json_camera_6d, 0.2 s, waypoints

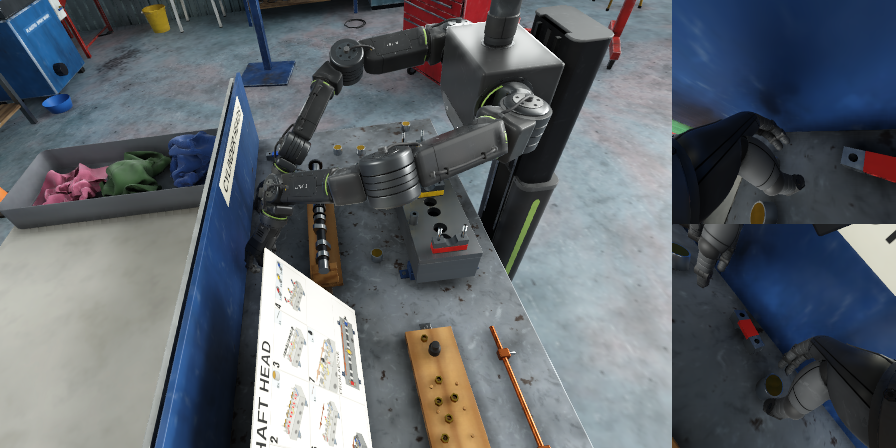R -178 -39 1062, 9 68 73, -94 31 -17, 43, tips 13 11 104, 20 67 106, 5 68 105, -8 34 56, -18 33 50. L -181 92 930, 9 68 73, 67 -58 46, 43, tips 13 -11 104, 20 -67 105, 5 -68 105, -8 -34 56, -18 -33 50. Base. Camera 773, -9 -68 -73
{"right": {"position": [-0.178, -0.039, 1.062], "rotation": [0.338, 0.666, -0.665, -0.937, 0.307, -0.168], "gripper": 0.043, "thumb": [0.013, 0.011, 0.104], "index": [0.020, 0.067, 0.106], "middle": [0.005, 0.068, 0.105], "ring": [-0.008, 0.034, 0.056], "little": [-0.018, 0.033, 0.050]}, "left": {"position": [-0.181, 0.092, 0.930], "rotation": [-0.735, -0.449, 0.508, 0.672, -0.580, 0.460], "gripper": 0.043, "thumb": [0.013, -0.011, 0.104], "index": [0.020, -0.067, 0.105], "middle": [0.005, -0.068, 0.105], "ring": [-0.008, -0.034, 0.056], "little": [-0.018, -0.033, 0.050]}, "base": [0.000, 0.000, 0.000]}

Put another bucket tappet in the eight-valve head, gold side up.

{"right": {"position": [-0.176, -0.029, 1.072], "rotation": [0.346, 0.664, -0.663, -0.933, 0.314, -0.174], "gripper": 0.039, "thumb": [0.013, 0.014, 0.104], "index": [0.020, 0.064, 0.106], "middle": [0.005, 0.065, 0.105], "ring": [-0.008, 0.034, 0.056], "little": [-0.017, 0.032, 0.050]}, "left": {"position": [-0.147, 0.095, 0.907], "rotation": [-0.572, -0.564, 0.596, 0.815, -0.470, 0.339], "gripper": 0.044, "thumb": [0.013, -0.011, 0.105], "index": [0.020, -0.067, 0.105], "middle": [0.005, -0.068, 0.105], "ring": [-0.008, -0.034, 0.056], "little": [-0.017, -0.033, 0.050]}, "base": [0.000, 0.000, 0.000]}
